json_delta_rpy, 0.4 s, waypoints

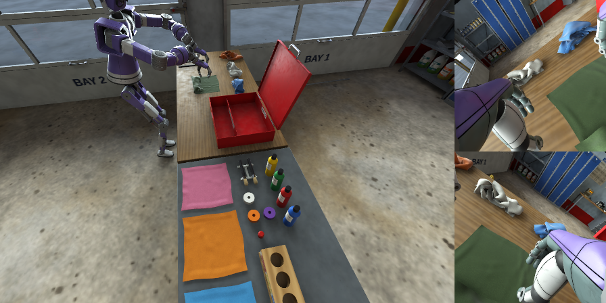R 554 -80 952, -2 0 -100, 100 0 -2, 43, tips 15 18 124, 21 76 125, 4 77 125, -13 77 122. L 548 121 958, 0 0 -100, -100 0 0, 43, tips 15 -18 124, 21 -76 125, 4 -76 125, -12 -77 121. Base. Camera 578 -1569 1734, 6 64 -76, 99 -12 -2

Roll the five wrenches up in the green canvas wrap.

{"right": {"position": {"x": -0.2, "y": -0.1, "z": -0.2}, "thumb": {"thumb_x": 0.1, "thumb_y": -0.4, "thumb_z": 0.0}, "index": {"index_x": 0.0, "index_y": 0.2, "index_z": 0.0}, "middle": {"middle_x": 0.0, "middle_y": -0.1, "middle_z": 0.0}, "ring": {"ring_x": 0.0, "ring_y": -0.2, "ring_z": 0.0}}, "left": {"position": {"x": -0.1, "y": 0.1, "z": 0.0}, "thumb": {"thumb_x": 0.1, "thumb_y": 0.2, "thumb_z": 0.0}, "index": {"index_x": 0.0, "index_y": -0.1, "index_z": 0.0}, "middle": {"middle_x": 0.0, "middle_y": -0.1, "middle_z": 0.0}, "ring": {"ring_x": 0.0, "ring_y": -0.2, "ring_z": 0.0}}, "base": {"forward": 31.3, "left": -31.0, "turn_left": 1.5}}
